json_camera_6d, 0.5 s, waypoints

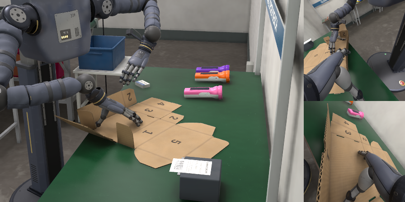R -140 100 1687, 1 93 38, 95 -13 30, 96, tips 15 -36 106, 25 134 107, 5 147 108, -15 130 111, -37 122 87. L -98 -99 1943, -25 86 45, 37 -34 86, 96, tips 15 37 106, 21 -129 107, 4 -130 108, -12 -131 105, -31 -125 83. Base. Camera 1478, -1 -93 -37
{"right": {"position": [-0.140, 0.100, 1.687], "rotation": [-0.325, -0.354, 0.877, 0.946, -0.135, 0.296], "gripper": 0.096, "thumb": [0.015, -0.036, 0.106], "index": [0.025, 0.134, 0.107], "middle": [0.005, 0.147, 0.108], "ring": [-0.015, 0.130, 0.111], "little": [-0.037, 0.122, 0.087]}, "left": {"position": [-0.098, -0.099, 1.943], "rotation": [-0.893, -0.385, 0.232, 0.371, -0.341, 0.864], "gripper": 0.096, "thumb": [0.015, 0.037, 0.106], "index": [0.021, -0.129, 0.107], "middle": [0.004, -0.130, 0.108], "ring": [-0.012, -0.131, 0.105], "little": [-0.031, -0.125, 0.083]}, "base": [0.000, 0.000, 0.000]}

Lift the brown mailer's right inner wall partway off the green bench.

{"right": {"position": [-0.144, 0.100, 1.694], "rotation": [-0.307, -0.352, 0.884, 0.952, -0.127, 0.279], "gripper": 0.096, "thumb": [0.015, -0.037, 0.107], "index": [0.023, 0.137, 0.105], "middle": [0.004, 0.146, 0.108], "ring": [-0.013, 0.130, 0.110], "little": [-0.037, 0.122, 0.087]}, "left": {"position": [-0.097, -0.098, 1.943], "rotation": [-0.893, -0.386, 0.231, 0.371, -0.341, 0.864], "gripper": 0.096, "thumb": [0.015, 0.037, 0.106], "index": [0.021, -0.130, 0.107], "middle": [0.004, -0.131, 0.108], "ring": [-0.012, -0.132, 0.104], "little": [-0.031, -0.125, 0.084]}, "base": [0.000, 0.000, 0.000]}
